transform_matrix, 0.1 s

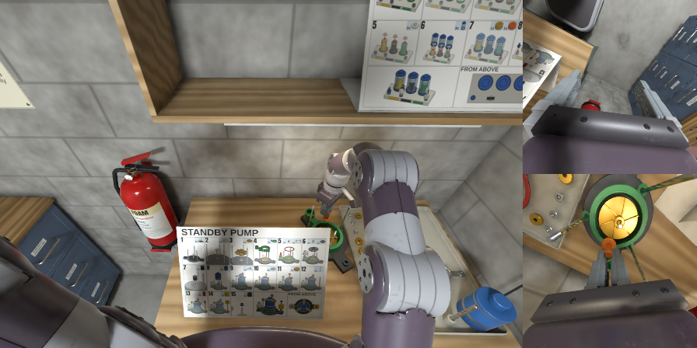R 534 -224 134, 0 0 -100, -71 71 0, 11. L 136 387 216, 0 -1 -100, -30 95 -1, 94. Base. Camera 24 2 805, 72 1 -69, 1 -100 0
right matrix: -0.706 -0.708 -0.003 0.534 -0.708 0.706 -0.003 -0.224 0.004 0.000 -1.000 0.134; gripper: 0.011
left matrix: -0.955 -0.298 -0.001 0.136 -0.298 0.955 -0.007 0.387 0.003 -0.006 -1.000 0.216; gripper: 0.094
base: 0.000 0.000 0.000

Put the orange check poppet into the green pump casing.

right matrix: -0.722 -0.692 0.005 0.567 -0.692 0.722 0.005 -0.192 -0.007 0.001 -1.000 0.120; gripper: 0.000
left matrix: -0.955 -0.298 -0.001 0.137 -0.298 0.955 -0.007 0.387 0.003 -0.006 -1.000 0.215
